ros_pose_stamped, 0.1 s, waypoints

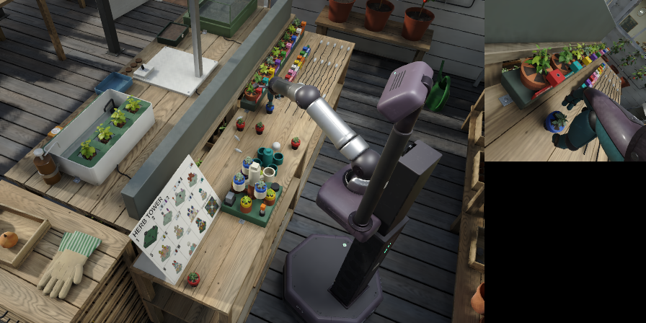R 770 -193 75, 0 0 -100, 71 -71 0, 58, tips 15 10 124, 24 84 126, 7 83 126, -10 40 66, -22 39 59. Base. Camera -344 1018 1461, 48 -44 -75, -65 -76 3
pose: {position: {x: 0.7700, y: -0.1933, z: 0.0751}, orientation: {x: -0.924, y: -0.382, z: -0.001, w: 0.000}}
gripper: {position: 0.0583}
thumb: {thumb_x: 0.0152, thumb_y: 0.0101, thumb_z: 0.1244}
index: {index_x: 0.0237, index_y: 0.0841, index_z: 0.1257}
middle: {middle_x: 0.0065, middle_y: 0.0827, middle_z: 0.1255}
ring: {ring_x: -0.0101, ring_y: 0.0405, ring_z: 0.0660}
little: {little_x: -0.0218, little_y: 0.0386, little_z: 0.0594}
base: {forward: 0.0000, left: 0.0000, turn_left: 0.000}

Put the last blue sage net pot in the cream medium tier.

pose: {position: {x: 0.7698, y: -0.1927, z: 0.0474}, orientation: {x: -0.924, y: -0.382, z: -0.001, w: 0.000}}
gripper: {position: 0.0479}
thumb: {thumb_x: 0.0152, thumb_y: 0.0154, thumb_z: 0.1244}
index: {index_x: 0.0237, index_y: 0.0783, index_z: 0.1257}
middle: {middle_x: 0.0065, middle_y: 0.0758, middle_z: 0.1256}
ring: {ring_x: -0.0101, ring_y: 0.0406, ring_z: 0.0653}
little: {little_x: -0.0215, little_y: 0.0386, little_z: 0.0594}
base: {forward: 0.0003, left: -0.0006, turn_left: 0.000}
